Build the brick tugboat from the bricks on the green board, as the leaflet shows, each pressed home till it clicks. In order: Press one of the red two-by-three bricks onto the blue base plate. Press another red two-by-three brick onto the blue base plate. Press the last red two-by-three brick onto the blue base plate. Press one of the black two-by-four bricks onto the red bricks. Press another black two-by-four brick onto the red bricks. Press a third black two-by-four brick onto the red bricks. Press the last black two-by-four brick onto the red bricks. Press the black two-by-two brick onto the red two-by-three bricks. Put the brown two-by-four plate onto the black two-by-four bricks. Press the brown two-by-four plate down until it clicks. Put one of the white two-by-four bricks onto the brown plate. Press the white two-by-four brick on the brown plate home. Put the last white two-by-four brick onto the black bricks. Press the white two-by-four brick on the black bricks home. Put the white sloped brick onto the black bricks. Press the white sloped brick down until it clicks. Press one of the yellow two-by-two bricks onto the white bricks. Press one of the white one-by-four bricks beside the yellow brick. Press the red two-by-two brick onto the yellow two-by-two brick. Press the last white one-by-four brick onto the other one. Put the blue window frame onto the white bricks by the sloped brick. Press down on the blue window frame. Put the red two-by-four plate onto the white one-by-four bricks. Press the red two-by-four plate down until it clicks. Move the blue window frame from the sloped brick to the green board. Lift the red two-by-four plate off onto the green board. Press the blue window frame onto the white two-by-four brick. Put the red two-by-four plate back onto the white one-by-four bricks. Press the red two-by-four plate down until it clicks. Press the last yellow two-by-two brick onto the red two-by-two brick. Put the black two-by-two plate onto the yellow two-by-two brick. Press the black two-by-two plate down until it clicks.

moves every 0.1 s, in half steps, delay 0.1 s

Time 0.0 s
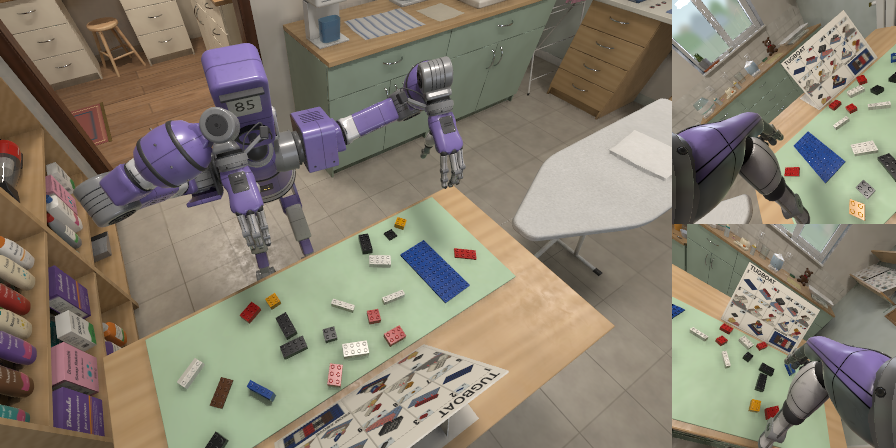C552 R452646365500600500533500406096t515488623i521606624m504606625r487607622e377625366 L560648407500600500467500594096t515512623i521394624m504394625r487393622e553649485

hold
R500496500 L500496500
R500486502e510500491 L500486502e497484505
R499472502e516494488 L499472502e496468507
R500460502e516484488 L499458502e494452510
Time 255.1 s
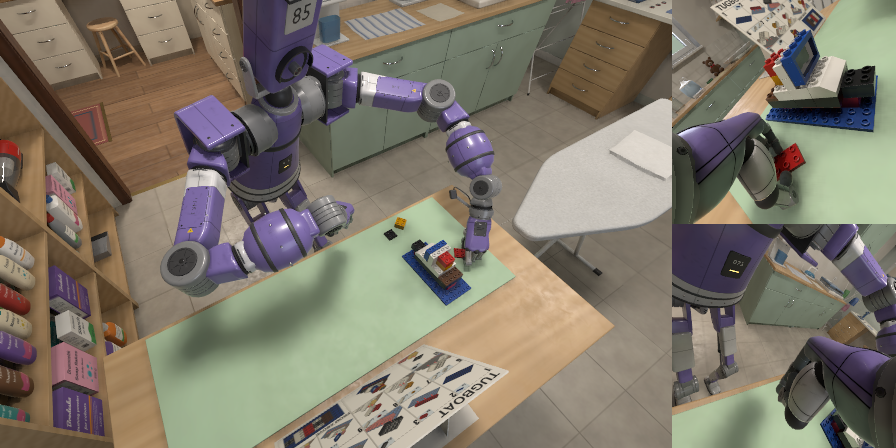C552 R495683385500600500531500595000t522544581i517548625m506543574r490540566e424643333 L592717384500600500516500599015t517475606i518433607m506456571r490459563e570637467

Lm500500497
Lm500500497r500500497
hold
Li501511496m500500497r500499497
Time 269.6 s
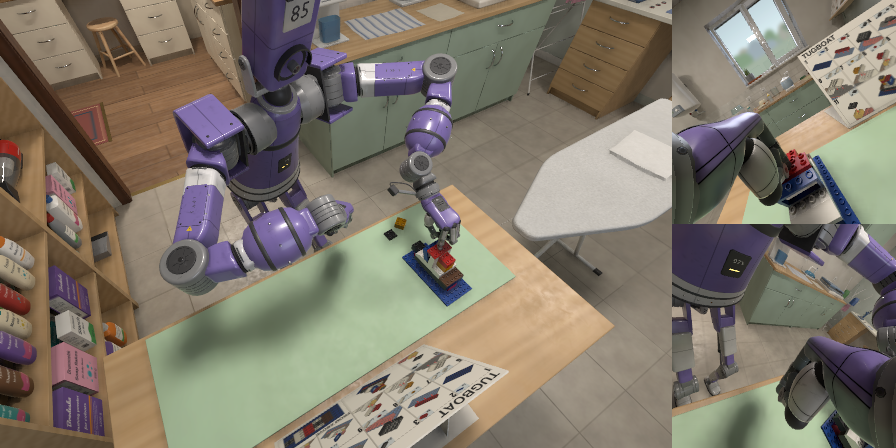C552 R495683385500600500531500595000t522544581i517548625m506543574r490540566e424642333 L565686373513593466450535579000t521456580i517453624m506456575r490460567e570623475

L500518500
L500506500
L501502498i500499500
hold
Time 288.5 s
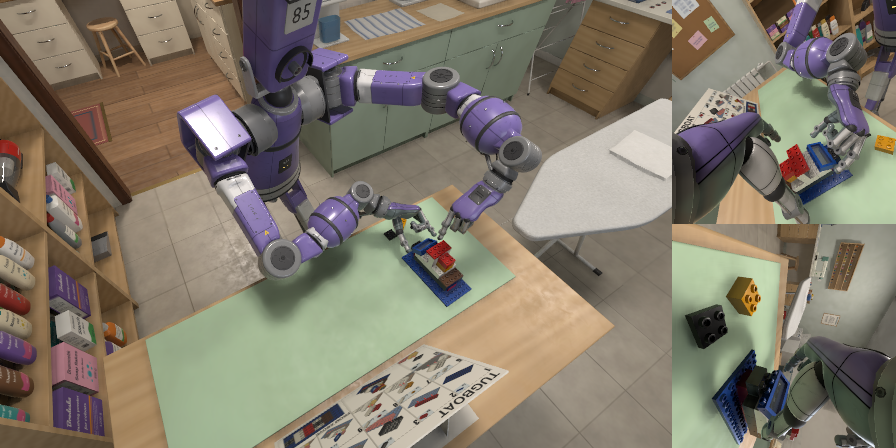C552 R556699384548547426584500554056t515498624i515594625m507543575r490540566e460671355 L574671378500600500584500554072t515512623i515395623m506456575r490460567e567621454

Rt500502500i500501500
R500500500i500501500
Ri500501500
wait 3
R500498500
hold
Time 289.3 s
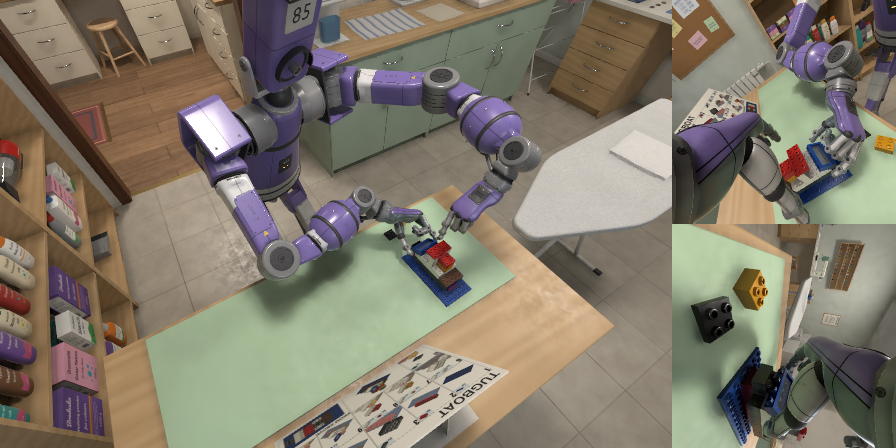C552 R557700384548547426584500554054t515500624i515594625m507543575r490540566e460671355 L574671378500600500584500554072t515512623i515395623m506456575r490460567e567621454

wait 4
Rt500506500i500494500
hold
Rt500506500i500494500
Rt500506500i500494500
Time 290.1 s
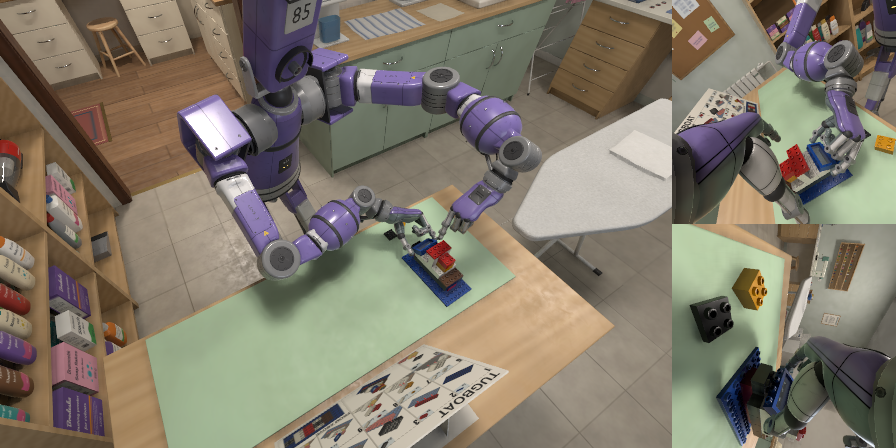C552 R557699383548547426584500554046t515505624i515589625m507543575r490540566e460671355 L574671378500600500584500554072t515512623i515395623m506456575r490460567e567621454

Rt500505500i500494500
Rt500505500i500495500
Rt500504500i500495500
Rt501516499i501485499m500500497r500501498
Rt501526497i502474497r500500497
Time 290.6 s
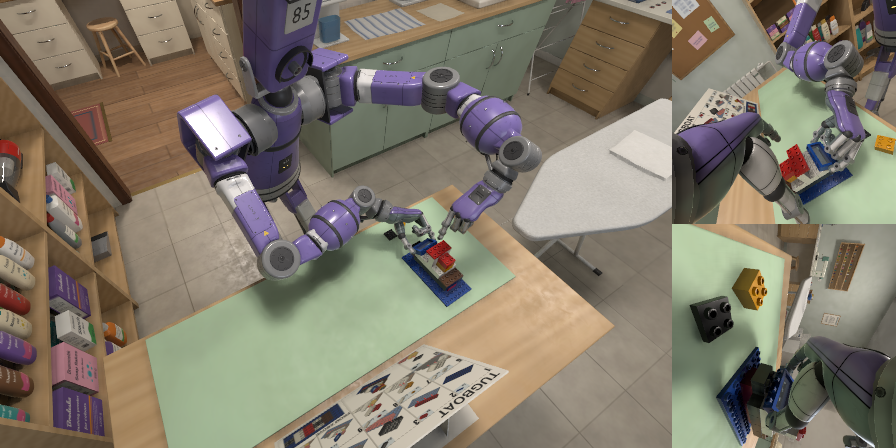C552 R557699384548547426584500554039t515509624i515583625m507543574r490540565e460671355 L574671378500600500584500554072t515512623i515395623m506456575r490460567e567621454

Rt502530495i503471495m500500497r500500497
Rt502531495i503470494m500500497r500500497
Rm500500497r500500497
Rm500500497r500500497
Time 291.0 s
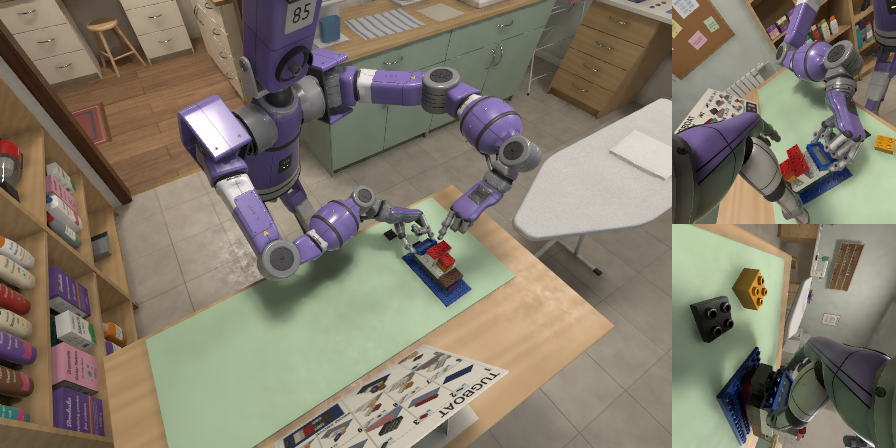C552 R557699384548547426584500554038t514510624i515582625m507543570r490540561e460671355 L574671378500600500584500554072t515512623i515395623m506456575r490460567e567621454

Rm500500497r500501497
hold
Rt503531494m500500497r500501498
hold
Rm500500497r500501498
hold
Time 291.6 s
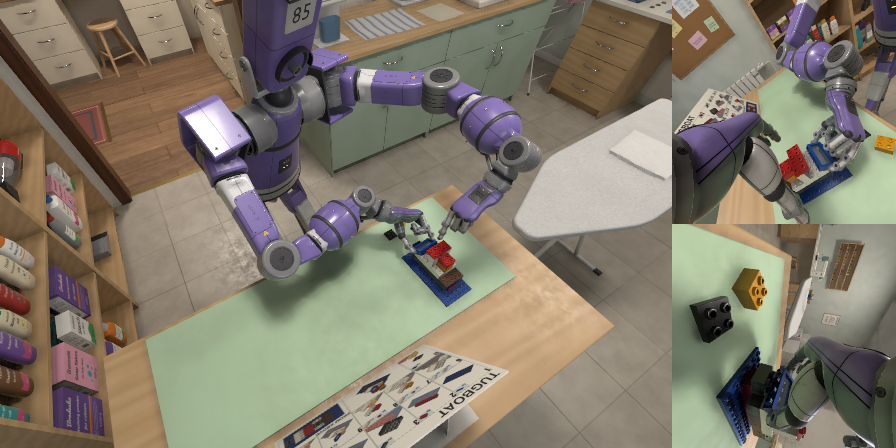C552 R557699384548547426584500554037t515510624i515583625m507543564r490542557e460671355 L574671378500600500584500554072t515512623i515395623m506456575r490460567e567621454

hold
Rm500501499r500501499
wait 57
R493480512 Lt500499501i500506502
R484460520502500501500e509484494 Lt500496501i500508502
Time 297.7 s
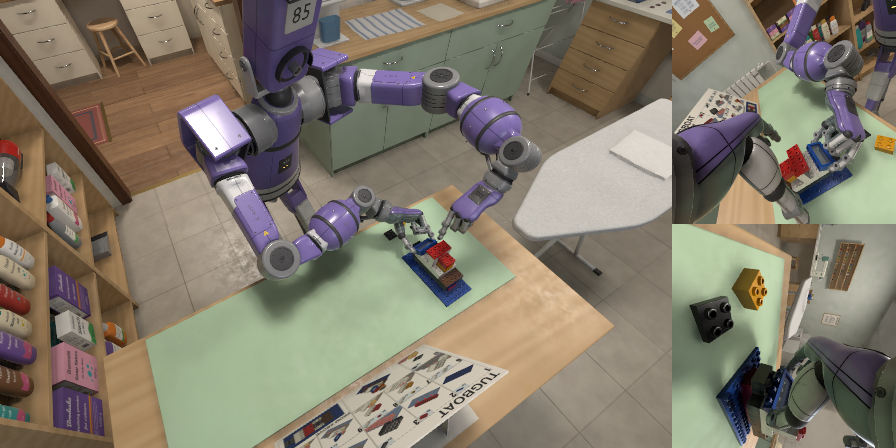C552 R556698384548547426584500554038t515510624i515583625m507544563r490543555e460671355 L574671378500600500584500554071t515512623i515396624m506456575r490460567e567621454

R467452510510506508500e501478485 Lt500494501
R453460491522512513500e486480477 Lt500493501
R443468475528516516500e473482472 L500500500t500494502i500505501m500500499r500500499
R443478466531516517500 Lt500499501i500501500
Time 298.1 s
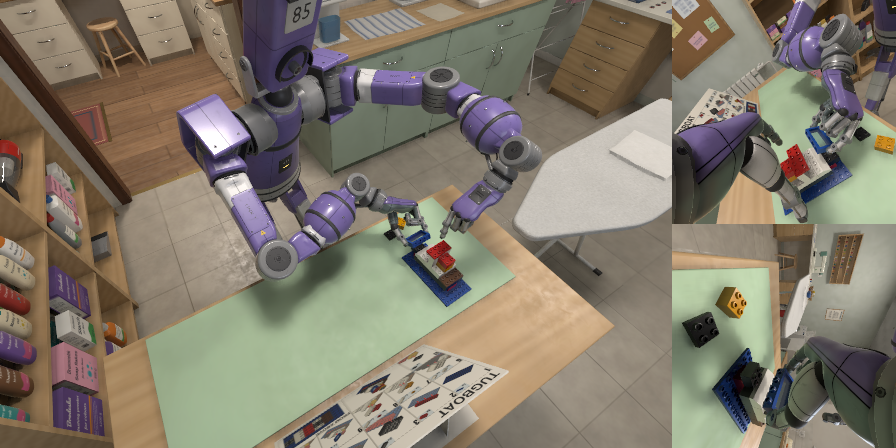C552 R547690384540559430587499549038t515510624i515583625m507544563r490543555e458667351 L574671378500600500584500554060t515505625i515404626m506456574r490460567e567621454

R448482465533516517500 Li500502500
R455488467533516517500 Lt499494501i500508501m500500498r500500498
R466492471534516514500 Lt500485502i501516501m500500497r500500497
R473496472535516516500 Lt500500499i500496499m500500501r500500501
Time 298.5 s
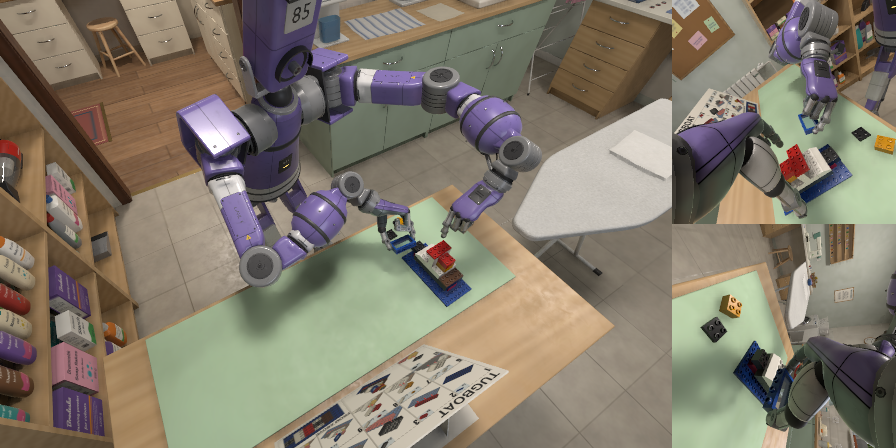C552 R538688378525578442592499539038t515510624i515583625m507544563r490543555e450665346 L574671378500600500584500554048t515498626i515413627m506456572r490460564e567621454

R479498474534516514500 Lt500503499i500495499m500500502r500500501
R486500475536516512500 Lt500508498i500488499r500500502
R488504476536516512500 Lt500504499
R491506478538514512500
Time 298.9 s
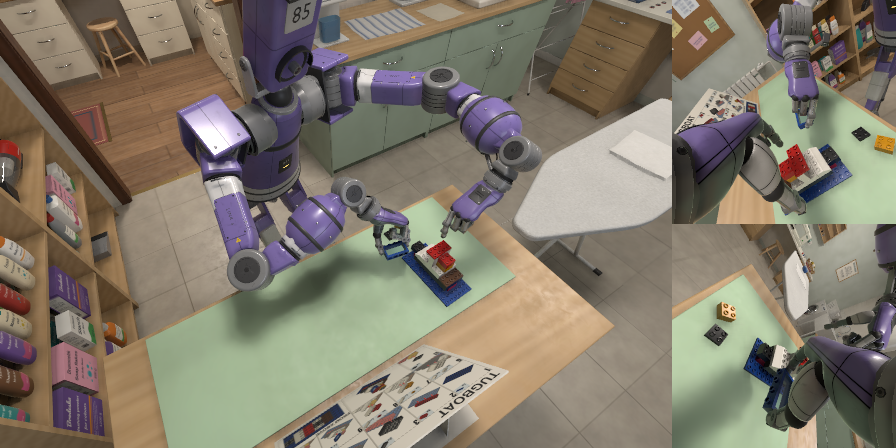C552 R534689374512592462596500529038t515510624i515583625m507544563r490543555e446664344 L574671378500600500584500554058t515503625i515403626m506456574r490460566e567621454

R492506477537514510500
R492506477537514508500
R491506478537514508500 Li499500500
R491506478537514508500e476500493
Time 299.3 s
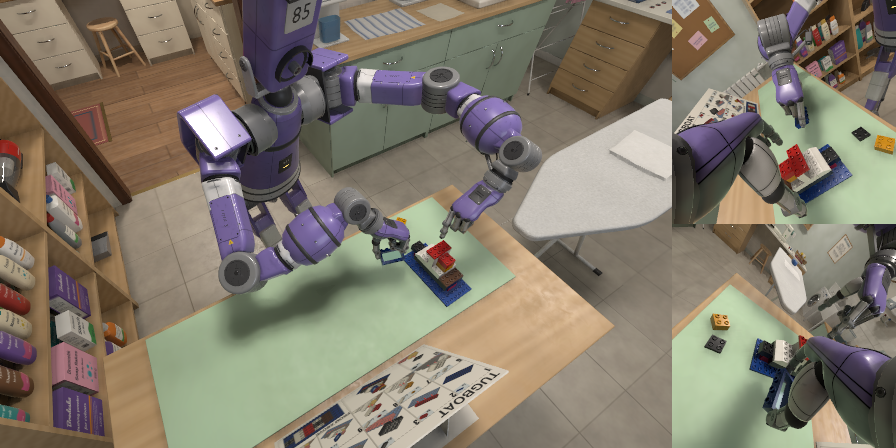C552 R531690370503599487598500519038t515510624i515583625m507544563r490543555e441665343 L574671378500600500584500554059t515504625i515402626m506456574r490460566e567621454

R491508480536514506500e476500493
R491508478536514504500e474506496
R489510478538514503500
R488508476538514503500
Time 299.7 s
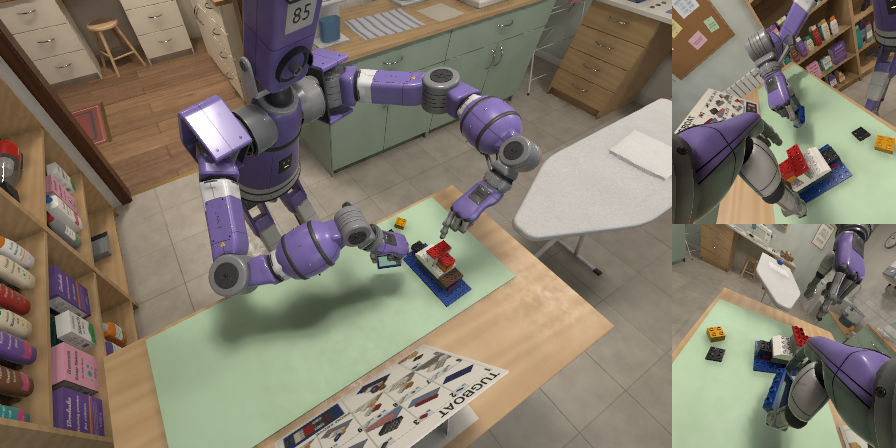C552 R529692367499599513600500509038t515510624i515583625m507544563r490543555e436666342 L574671378500600500584500554059t515504625i515402626m506456574r490460566e567621454

R489508478538514503500
R489508478537514501500
R489510478537514499500
R489512478537514499500 L498502499
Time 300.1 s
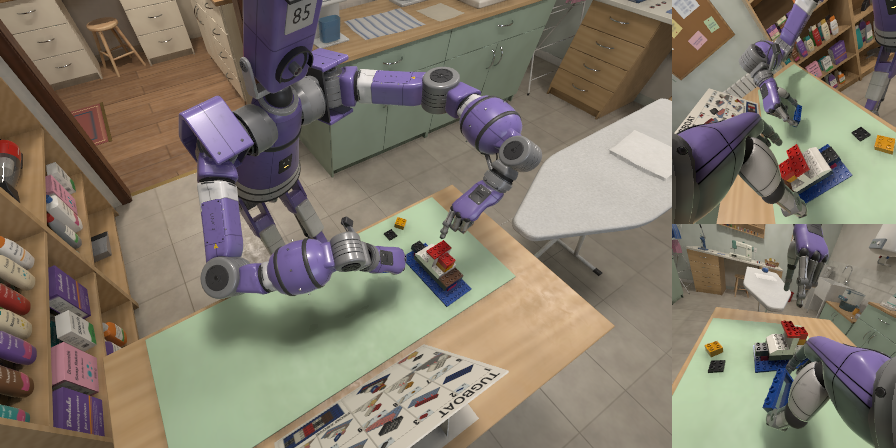C552 R527693363501592538600500499038t515510624i515583625m507544563r490543555e431669343 L574671378500600500584500554059t515504625i515402626m506456574r490460566e567621454

R489512478537514499500 L486512495
R487510479536514498500 L473526492
R487510480536514496500 L465532490e501504504
R487512480538514495500 L462532488
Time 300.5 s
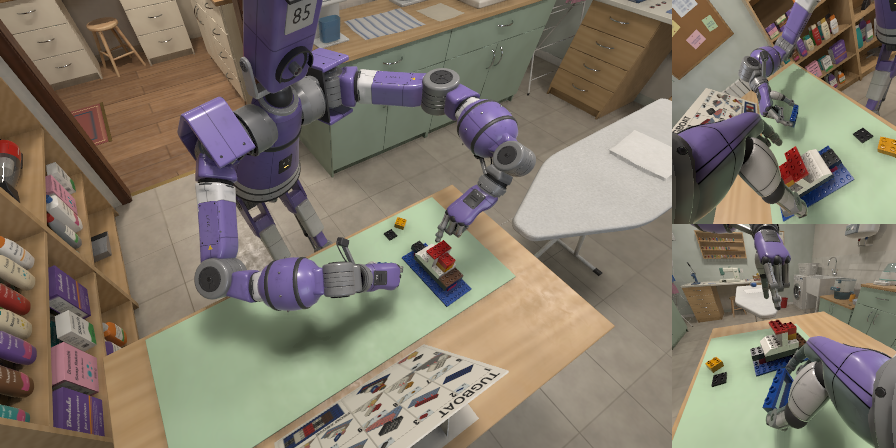C552 R525695360507579561599500489038t515510624i515583625m507544563r490543555e426672345 L569675376500600500584500554059t515504625i515402626m506456574r490460566e567622454

R487518479538514495500 L462530486
R484526477538512495500 L469530489
R484538477537510493500 L482516494
R484550477535506492500 L493506497
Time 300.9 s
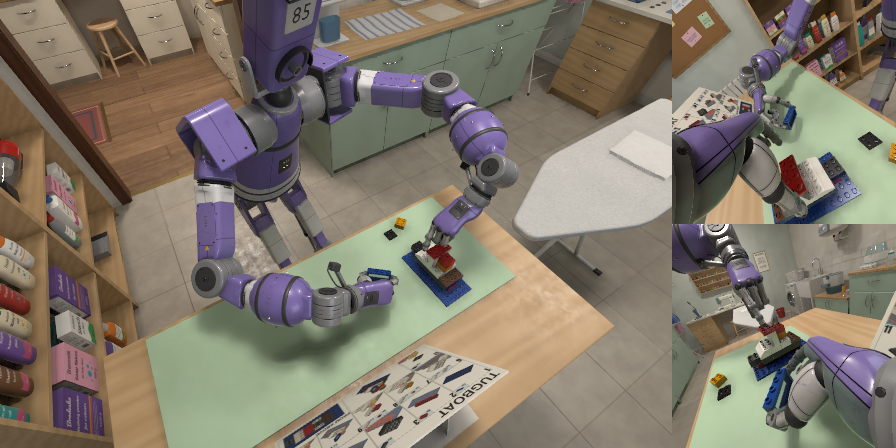C552 R522699356516560579598500480038t515510624i515583625m507544563r490543555e422678349 L563680374500600500584500554059t515504625i515402626m506456574r490460566e567624454

R487550480527502494500
R489542486520500497500 L500500500
R494524493510500498500
hold
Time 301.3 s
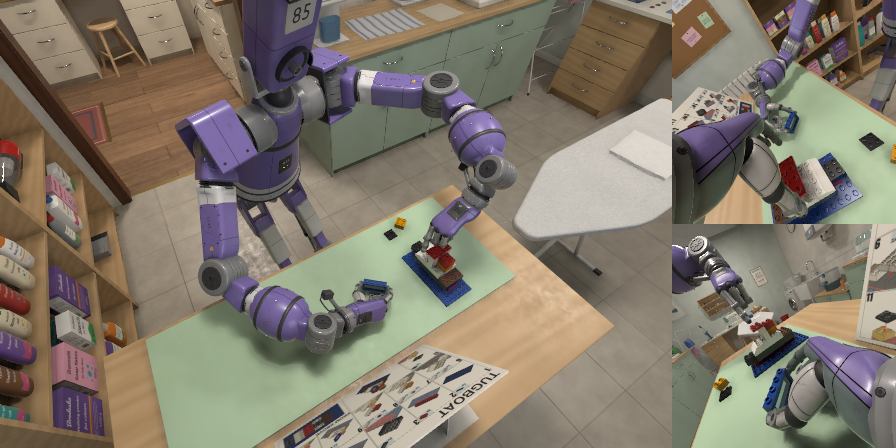C552 R520707353518547586598500479038t515510624i515583625m507544563r490543555e424682353 L563680374500600500584500554059t515504625i515402626m506456574r490460566e567624454

R500500500500500500500
hold
hold
hold
R500508500 L500516500
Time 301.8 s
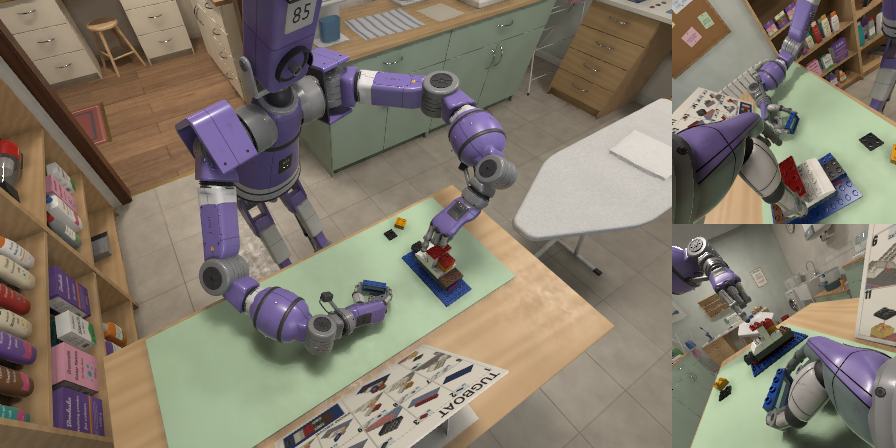C552 R520707353518547586598500479038t515510624i515583625m507544563r490543555e424682353 L563680374500600500584500554059t515504625i515402626m506456574r490460566e567624454

R500514500 L500532500
R500516500 L500540500
R500510500 L502532500
L500520500
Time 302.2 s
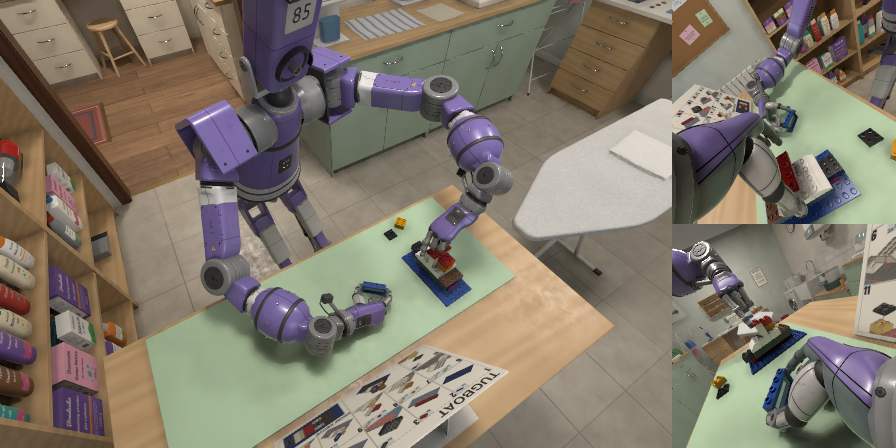C552 R520709353518547586598500479038t515511624i515583625m507544563r490543555e424683353 L563687374500600500584500554059t515504625i515402626m506456574r490460566e567628454

R500502500
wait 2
Rt500515499i501485499 Lt500496500i500504500
Rt499500500i500500501
Rt500499500i500501500 L500498500t500496500
Rt500499500i500501500 Lt500496500i501503500
